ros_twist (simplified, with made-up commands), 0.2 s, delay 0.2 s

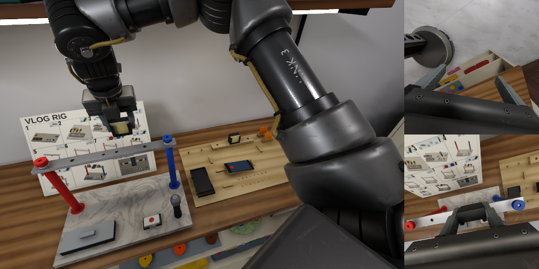R 596 -138 315, 27 -8 -96, -36 -93 -2, 51. L 355 411 236, 0 0 -100, 89 46 0, 110. Base. Head -38 38. Camera 118 -54 619, 61 -49 -62, -62 -78 0

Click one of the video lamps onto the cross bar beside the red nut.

right_twist: {linear: {x: 0.056, y: 0.219, z: -0.049}, angular: {x: -0.02, y: 0.11, z: -0.01}}
right_gripper: {position: 0.041}
left_twist: {linear: {x: 0.000, y: 0.000, z: 0.000}, angular: {x: 0.00, y: 0.00, z: 0.00}}
left_gripper: {position: 0.110}
cmd_vel: {linear: {x: 0.000, y: 0.000}, angular: {z: 0.00}}
head: {pan: 0.00, tilt: 0.00}
